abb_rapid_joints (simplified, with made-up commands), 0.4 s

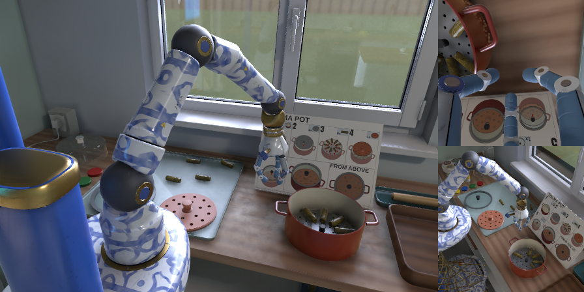R joints 18 34 -16 98 3 49 -84, 463 -265 143, -7 -10 -99, 63 77 -12, 36, tips 0 -26 146, 23 13 147, -23 13 146. Torso joints 556. Base. Camera -427 -357 702, 85 27 -45, 30 -95 1
MoveAbsJ [17.9,34.3,-16.1,97.7,2.8,49.4,-83.7], v10, fine, tool0;
g_MoveTo 36.4;
Set_thumb [0.0,-26.3,146.1];
Set_index [22.6,13.1,146.8];
Set_middle [-22.7,13.1,146.4];
Set_torso [556.3];
Set_base [0.0,0.0,0.0];

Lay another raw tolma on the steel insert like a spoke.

MoveAbsJ [6.7,31.2,-13.2,106.7,-1.6,43.9,-78.1], v300, fine, tool0;
g_MoveTo 36.5;
Set_thumb [0.0,-25.5,146.7];
Set_index [22.7,12.7,146.8];
Set_middle [-22.9,13.1,146.4];
